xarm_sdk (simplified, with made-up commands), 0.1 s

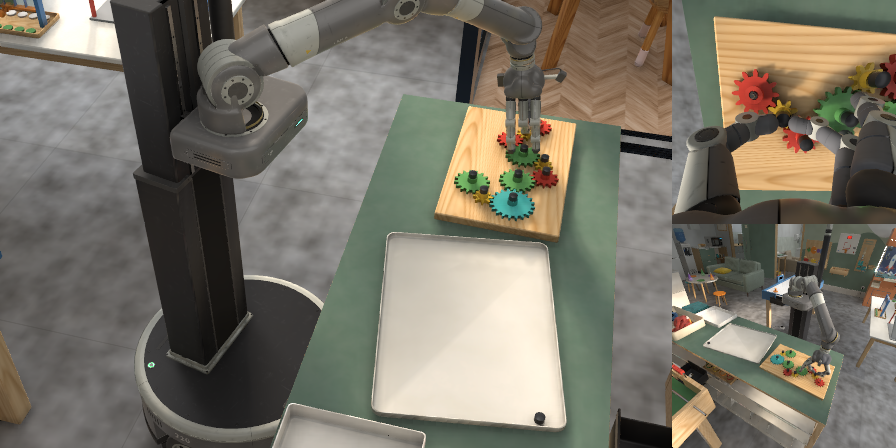R 571 569 57, 21 1 -98, 20 -98 3, 12, tips 0 -19 158, 30 95 176, 0 16 160, -30 95 176. Base. Camera 950 -1252 1350, -34 66 -67, 89 46 0
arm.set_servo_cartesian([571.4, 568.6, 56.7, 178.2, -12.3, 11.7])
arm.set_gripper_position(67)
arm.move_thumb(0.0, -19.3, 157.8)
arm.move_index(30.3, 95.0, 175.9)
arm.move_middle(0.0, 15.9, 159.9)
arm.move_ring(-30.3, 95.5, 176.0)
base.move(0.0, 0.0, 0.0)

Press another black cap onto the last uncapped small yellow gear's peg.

arm.set_servo_cartesian([570.6, 568.4, 56.9, 177.7, -12.0, 11.9])
arm.set_gripper_position(0)
arm.move_thumb(0.0, -18.3, 156.8)
arm.move_index(30.3, 94.8, 175.9)
arm.move_middle(0.0, 14.5, 159.4)
arm.move_ring(-30.3, 95.2, 176.1)
base.move(0.1, 0.0, 0.0)
